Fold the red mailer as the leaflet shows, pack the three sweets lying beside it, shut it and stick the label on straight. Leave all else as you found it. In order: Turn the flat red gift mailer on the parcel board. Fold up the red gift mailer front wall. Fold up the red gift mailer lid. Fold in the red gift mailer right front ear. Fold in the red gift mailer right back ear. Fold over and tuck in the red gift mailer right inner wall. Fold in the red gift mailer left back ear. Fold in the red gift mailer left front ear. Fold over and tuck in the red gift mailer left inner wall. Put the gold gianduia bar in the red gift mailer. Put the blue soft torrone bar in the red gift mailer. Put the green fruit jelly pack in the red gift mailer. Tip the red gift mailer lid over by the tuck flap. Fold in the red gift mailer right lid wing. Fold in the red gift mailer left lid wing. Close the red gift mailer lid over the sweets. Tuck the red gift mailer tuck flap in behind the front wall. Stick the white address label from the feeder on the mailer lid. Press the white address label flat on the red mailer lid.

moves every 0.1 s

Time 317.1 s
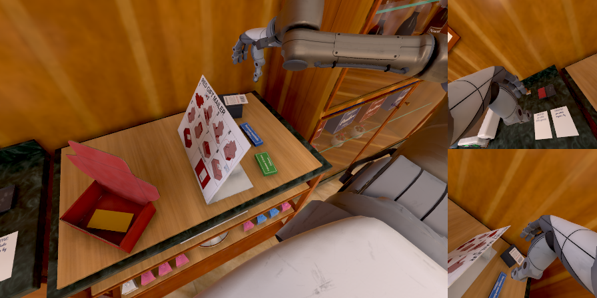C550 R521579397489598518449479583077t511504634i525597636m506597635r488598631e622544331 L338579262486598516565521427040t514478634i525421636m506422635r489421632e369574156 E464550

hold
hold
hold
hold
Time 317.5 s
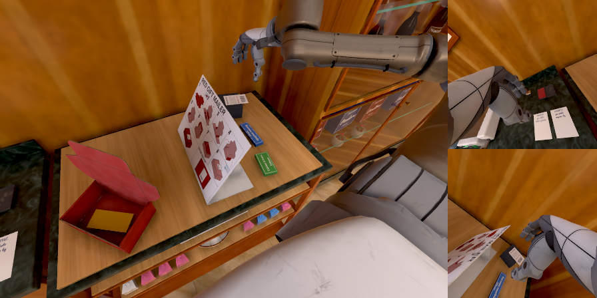C550 R521580397489598518449479584077t511504634i525597636m506597635r488598631e621544329 L338579263486598516565521427040t514478634i525421636m506422635r489421632e369574156 E464550

hold
hold
R506520505499489499500r500501500
R511543513498478498500t500498500i500502500m500503500r500503500
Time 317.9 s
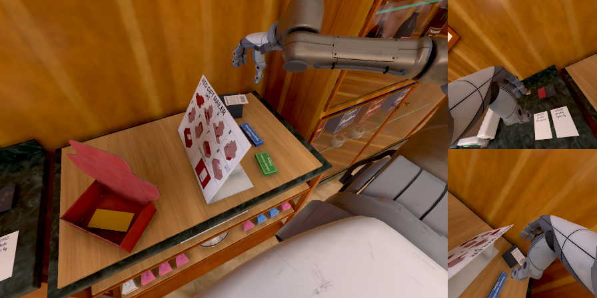C550 R523586399489598515440481578077t511504634i525597636m506597635r488598631e623545330 L338579263487598516565521427040t514478634i525421636m506422635r489421632e369574157 E464550

R515553517497475498500
R515553517497475498500m500502500
R515553516498474497500
R514551515499475497500e488532513
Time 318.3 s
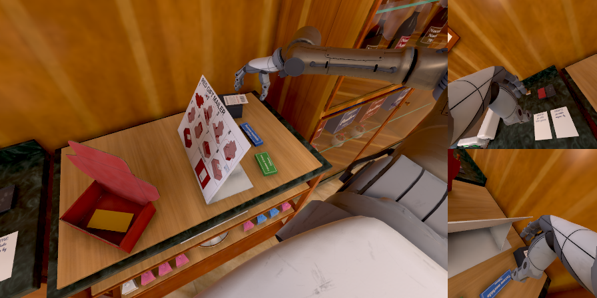C550 R529609405489599507414487550080t511503634i525599636m506600635r488600631e621549331 L338579263486598516565521427040t514478634i525421636m506422635r489421632e369574156 E464550

R512550515499475497500
R512551514499474497500
R512552514500474497500
R512552514500474496500
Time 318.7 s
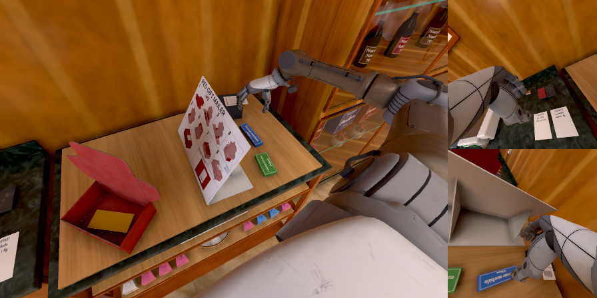C550 R534633412491600501402491515081t511503634i525599636m506600635r488600631e612570337 L338580263486598516565521427040t514478634i525421636m506422635r489421632e369575156 E464550

R512551514500474496500
R512550514501475496500
R512550515502479496500
R511547513501483496500
